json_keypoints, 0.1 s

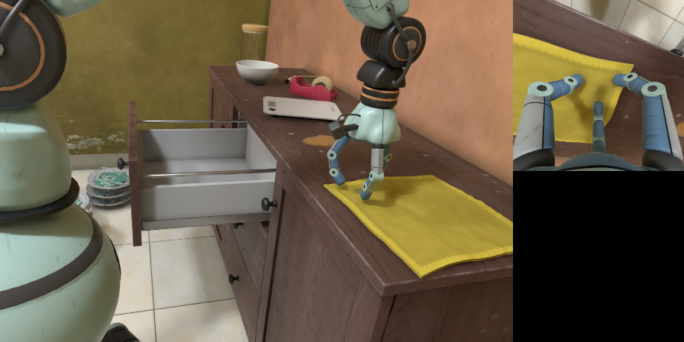R 441 -202 803, 1 1 -100, 67 74 1, 52, tips 0 -34 147, 29 17 147, -30 17 147. Camera -176 -478 1115, 69 59 -43, 68 -73 9
{"arm": {"points": [439.9, -203.1, 922.7, 416.6, -228.9, 802.4, 464.5, -175.8, 803.0], "thumb": [0.0, -33.9, 146.8], "index": [28.9, 16.7, 146.7], "middle": [-29.5, 16.9, 146.7]}}

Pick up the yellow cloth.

{"arm": {"points": [439.9, -203.0, 918.7, 416.6, -229.0, 798.4, 464.6, -175.6, 799.0], "thumb": [0.0, -34.1, 146.9], "index": [29.2, 17.4, 146.7], "middle": [-29.3, 17.4, 146.9]}}
